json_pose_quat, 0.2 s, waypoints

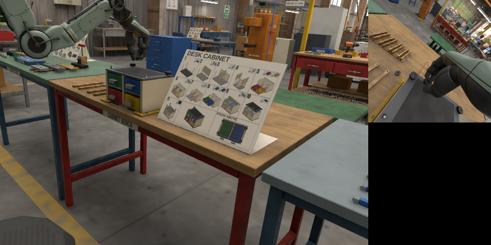R 625 142 1066, 5 2 -100, 90 43 5, 19, tips 19 36 149, 31 74 149, 9 73 150, -13 52 67. Base. Camera 241 -1134 1233, 43 84 -34, 90 -43 6
{"arm": {"position": [0.625, 0.142, 1.066], "rotation": [0.016, 0.535, 0.845, 0.022], "gripper": 0.019, "thumb": [0.019, 0.036, 0.149], "index": [0.031, 0.074, 0.149], "middle": [0.009, 0.073, 0.150], "ring": [-0.013, 0.052, 0.067]}, "base": [0.000, 0.000, 0.000]}

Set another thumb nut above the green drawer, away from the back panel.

{"arm": {"position": [0.572, 0.135, 1.077], "rotation": [0.011, 0.490, 0.871, 0.023], "gripper": 0.004, "thumb": [0.020, 0.051, 0.145], "index": [0.029, 0.068, 0.147], "middle": [0.008, 0.064, 0.147]}}
